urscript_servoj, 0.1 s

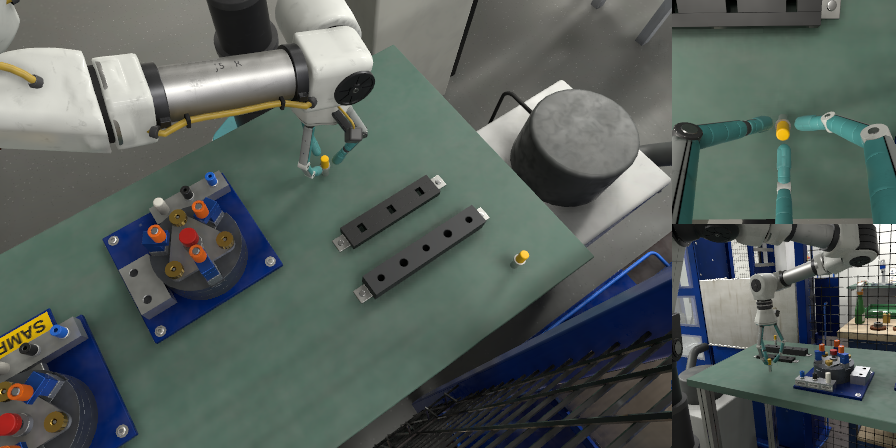R joints 64 66 -89 119 -111 75 21, 354 -244 48, 0 0 -100, -83 -56 0, 27, tips 0 -20 200, 17 10 199, -17 10 199. Torso joints 484. Base. Camera 593 -598 742, -21 35 -91, 86 51 -1
servoj([1.1204, 1.1504, -1.5579, 2.0696, -1.9325, 1.3161, 0.3716])
rq_move(216)
set_thumb([0.000, -0.020, 0.200])
set_index([0.017, 0.010, 0.199])
set_middle([-0.017, 0.010, 0.199])
set_torso([0.484])
set_base([0.000, 0.000, 0.0000])

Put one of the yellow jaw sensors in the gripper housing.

servoj([1.1184, 1.1494, -1.5585, 2.0682, -1.9362, 1.3135, 0.3727])
rq_move(217)
set_thumb([0.000, -0.018, 0.200])
set_index([0.016, 0.010, 0.199])
set_middle([-0.016, 0.009, 0.200])
set_base([0.000, 0.000, 0.0001])
